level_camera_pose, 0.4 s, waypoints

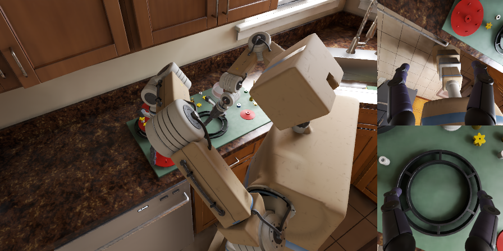R 65 875 912, -36 88 29, 62 -1 78, 126, tips 0 -86 139, 0 85 140. L -109 649 557, 0 100 0, 49 0 87, 126, tips 0 75 146, 0 -74 147. Base. Camera 917, -3 70 71, 100 4 0
R516719478464588529562499578126t500500500i500500500 L473662389500600500549500587126t500500500i500500500 B500500500

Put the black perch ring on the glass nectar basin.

R516724477464588530562499578126
